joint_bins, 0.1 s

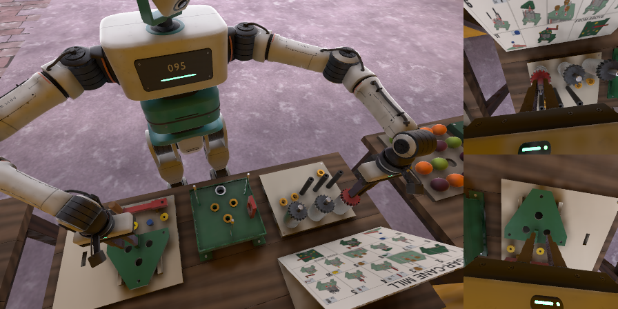R joints 82 58 -97 106 -98 78 -125, 435 -284 73, 0 0 -100, -10 -100 0, 28. L joints 88 52 -92 59 91 -86 1, 554 457 138, -1 0 -100, -10 -100 0, 16. Torso joints 387. Base. Camera 688 -46 760, -54 22 -81, 35 94 2

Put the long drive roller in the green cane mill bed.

128 129 128 129 128 128 128 56 132 130 130 131 127 123 130 0 128 128 128 128
